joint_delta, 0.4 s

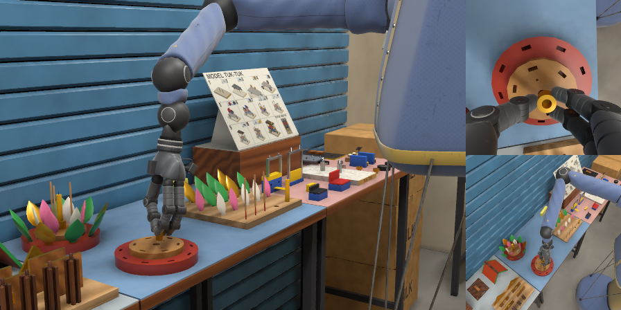R joints 92 25 -114 112 -57 -12 37, 674 7 67, 11 17 -98, -73 69 4, 16, tips 0 -18 176, 15 20 178, -15 19 177. Torso joints 811. Base. Camera 275 1370 503, 16 -97 -19, -99 -16 -1

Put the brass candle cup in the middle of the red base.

R491498499487505498494485t500512495i500489496m500491497 B500500500
